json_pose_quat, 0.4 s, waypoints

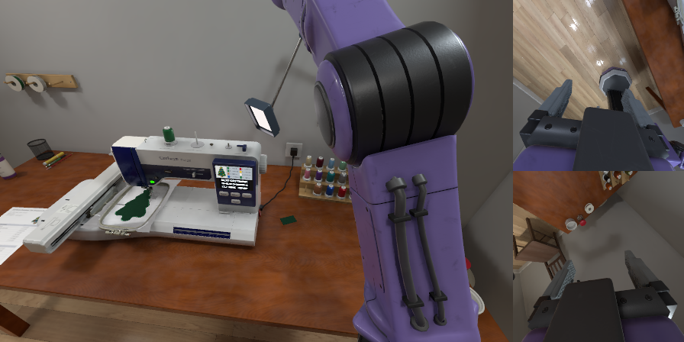R 378 -522 580, -44 -54 -72, 43 -83 36, 94. L 528 363 511, 0 0 -100, 0 -100 0, 94. Camera 119 -54 675, 64 -50 -58, -62 -79 0
{"right": {"position": [0.378, -0.522, 0.580], "rotation": [0.248, 0.913, 0.156, -0.284], "gripper": 0.094}, "left": {"position": [0.528, 0.363, 0.511], "rotation": [0.000, -1.000, 0.000, 0.000], "gripper": 0.094}}

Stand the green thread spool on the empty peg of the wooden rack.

{"right": {"position": [0.493, -0.538, 0.635], "rotation": [0.489, 0.613, 0.368, -0.500]}}
